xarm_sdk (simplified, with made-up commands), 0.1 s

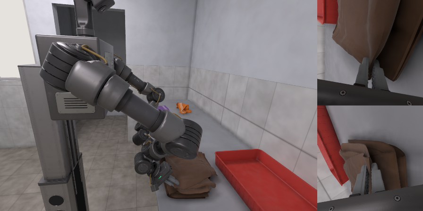R 430 -132 58, 77 -1 -64, -64 0 -77, 7. L 432 88 57, 77 -1 -64, -64 1 -77, 8. Base. Camera 233 -693 638, 16 94 -30, 99 -16 4
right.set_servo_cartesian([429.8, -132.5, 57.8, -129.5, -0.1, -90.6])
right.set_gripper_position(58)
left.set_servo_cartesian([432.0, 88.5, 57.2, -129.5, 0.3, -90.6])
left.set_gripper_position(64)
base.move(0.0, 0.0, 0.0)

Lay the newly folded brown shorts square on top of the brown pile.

right.set_servo_cartesian([417.1, -132.4, 48.8, -128.1, 0.2, -90.5])
right.set_gripper_position(52)
left.set_servo_cartesian([419.1, 89.1, 49.1, -128.3, 0.1, -90.6])
left.set_gripper_position(48)
base.move(0.1, 0.0, 0.0)
